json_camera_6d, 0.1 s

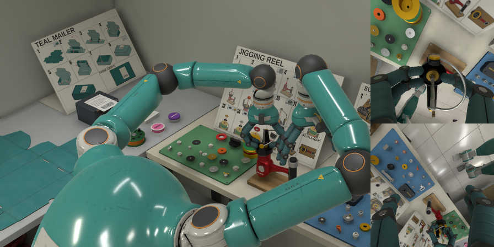R 314 72 1572, 8 85 52, -97 19 -16, 126, tips 0 -75 146, 12 74 147, -12 74 147. L 235 70 1847, 8 85 52, 96 8 -27, 30, tips 0 24 130, 12 -23 130, -12 -23 130. Base. Camera 1153, -8 -85 -52
{"right": {"position": [0.314, 0.072, 1.572], "rotation": [0.239, 0.493, -0.837, -0.968, 0.191, -0.164], "gripper": 0.126, "thumb": [0.000, -0.075, 0.146], "index": [0.012, 0.074, 0.147], "middle": [-0.012, 0.074, 0.147]}, "left": {"position": [0.235, 0.070, 1.847], "rotation": [0.274, -0.515, 0.812, 0.959, 0.079, -0.273], "gripper": 0.030, "thumb": [0.000, 0.024, 0.130], "index": [0.012, -0.023, 0.130], "middle": [-0.012, -0.023, 0.130]}, "base": [0.000, 0.000, 0.000]}

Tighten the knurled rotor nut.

{"right": {"position": [0.314, 0.073, 1.572], "rotation": [0.239, 0.493, -0.837, -0.968, 0.191, -0.164], "gripper": 0.126, "thumb": [0.000, -0.075, 0.146], "index": [0.012, 0.074, 0.147], "middle": [-0.012, 0.074, 0.147]}, "left": {"position": [0.236, 0.070, 1.847], "rotation": [-0.164, -0.499, 0.851, 0.983, -0.150, 0.101], "gripper": 0.029, "thumb": [0.000, 0.024, 0.130], "index": [0.012, -0.023, 0.130], "middle": [-0.012, -0.022, 0.130]}, "base": [0.000, 0.000, 0.000]}
